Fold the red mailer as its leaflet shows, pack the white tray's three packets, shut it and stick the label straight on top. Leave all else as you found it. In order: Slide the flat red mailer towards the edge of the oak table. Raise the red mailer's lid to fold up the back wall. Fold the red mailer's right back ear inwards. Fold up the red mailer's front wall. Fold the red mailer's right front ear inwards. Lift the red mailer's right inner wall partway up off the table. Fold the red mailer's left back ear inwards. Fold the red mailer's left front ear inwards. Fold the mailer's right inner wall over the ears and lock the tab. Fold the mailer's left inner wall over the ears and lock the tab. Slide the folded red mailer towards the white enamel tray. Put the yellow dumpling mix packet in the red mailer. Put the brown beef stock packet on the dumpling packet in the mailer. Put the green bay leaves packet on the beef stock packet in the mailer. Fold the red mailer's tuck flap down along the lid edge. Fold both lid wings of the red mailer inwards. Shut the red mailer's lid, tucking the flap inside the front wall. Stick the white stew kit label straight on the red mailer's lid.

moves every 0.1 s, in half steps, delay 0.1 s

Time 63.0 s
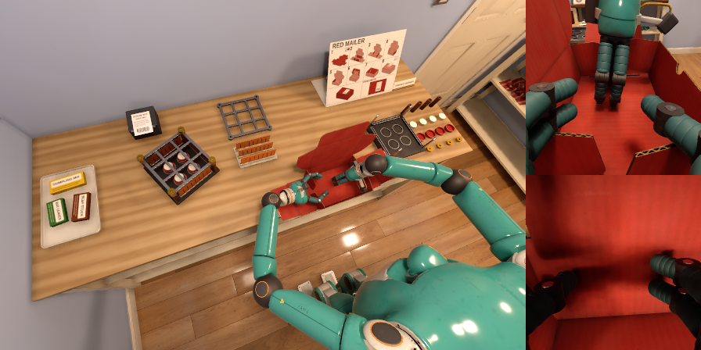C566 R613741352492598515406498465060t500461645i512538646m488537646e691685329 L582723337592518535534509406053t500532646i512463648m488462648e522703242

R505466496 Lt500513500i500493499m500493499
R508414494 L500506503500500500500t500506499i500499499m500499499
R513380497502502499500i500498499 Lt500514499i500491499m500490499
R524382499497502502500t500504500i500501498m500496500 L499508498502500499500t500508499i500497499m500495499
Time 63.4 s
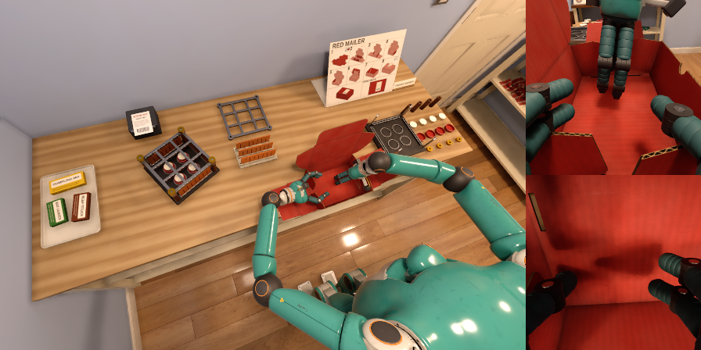C566 R614729351493598516406499465064t500461645i512546648m488537646e692678332 L582723338592518535534510407067t500542646i512459647m488458647e522703243

R560406512490504513500t500510500i500493498m500495500 Lt500508499i500496500m500494499
R598432526482510526500t500505500i500489499 L500512500500500500500t500502500i500501500m500499500
R625458535475514534500t500505500i500488500m500495500 L503512500501500502500t500490500i500507500m500507500
R636476540474514538500t500504500i500488500m500495500 Lt500479499i500515499m500516500
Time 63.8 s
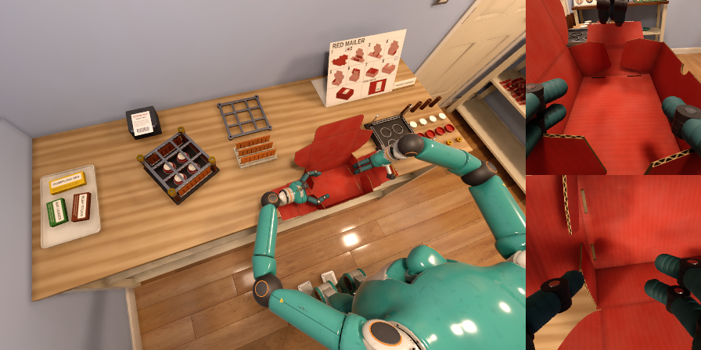C566 R626711353483598510406487470052t500468645i512540647m488533646e706673332 L581723338592517536534510407079t500550645i512455647m488452646e522703243

R639492537476514541500i500495500m500495500 L500512500t500468494i500523496m500525497
R638506536478516544500t500501500i500499500m500500501 L499512498503500500500t500463488i500530493m500532493
R627528531485518549500t500505499i500497499m500496499 L499510498t500476492i500520495m500523495
R614552524489520551500t500503500i500496500m500497500 L498508501t500493498i500507499m500510498
